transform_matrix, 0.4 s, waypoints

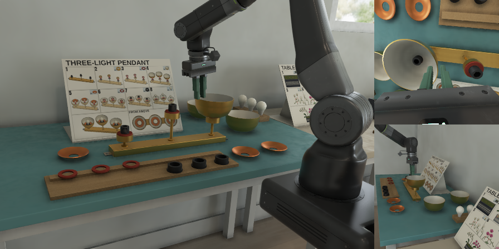R 536 105 179, 2 -12 -99, -17 98 -12, 16. Base. Camera -441 705 416, 83 -47 -29, -48 -88 6
matrix: -0.986 -0.167 0.020 0.536 -0.168 0.978 -0.121 0.105 0.001 -0.123 -0.992 0.179; gripper: 0.016
base: 0.000 0.000 0.000

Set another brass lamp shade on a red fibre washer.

matrix: -0.986 -0.168 0.014 0.551 -0.168 0.982 -0.083 0.051 0.001 -0.084 -0.996 0.202; gripper: 0.021
